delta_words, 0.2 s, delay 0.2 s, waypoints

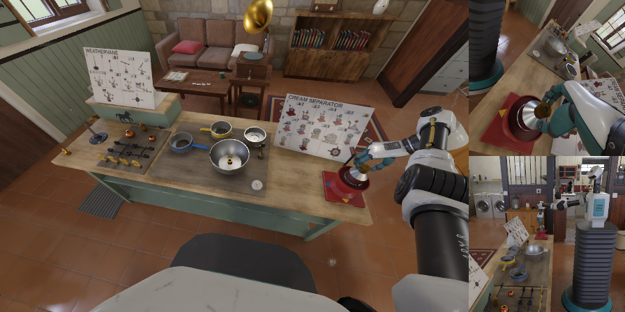R 533 541 364, 0 100 0, -95 0 32, 38, tips 15 20 124, 24 74 126, 6 73 125, -10 41 66, -21 39 59. Base. Camera 733, 0 79 62, 100 1 0

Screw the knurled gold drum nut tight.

R left 2 up 1 near 1 ccw 2 close 1t500500500i500500500m500500500r500500500l500500500 B500500499
